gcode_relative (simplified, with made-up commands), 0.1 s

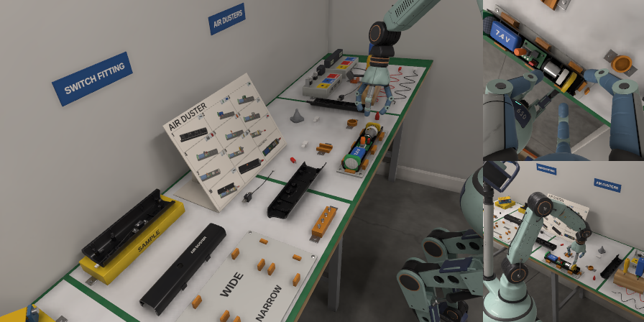R 388 -4 914, -3 26 -97, 28 -92 -26, 69, tips 0 -42 147, 37 21 147, -37 21 147. Base. Camera -168 1039 1498, 65 -52 -55, -68 -73 -12

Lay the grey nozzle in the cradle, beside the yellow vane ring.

G91 G1 X24.0 Y3.1 Z0.8 A-2.3 B-2.9 C4.3 S47.1
M100 (thumb) 0.0 4.0 0.1
M100 (index) -2.7 -1.6 0.1
M100 (middle) 3.2 -1.2 0.1
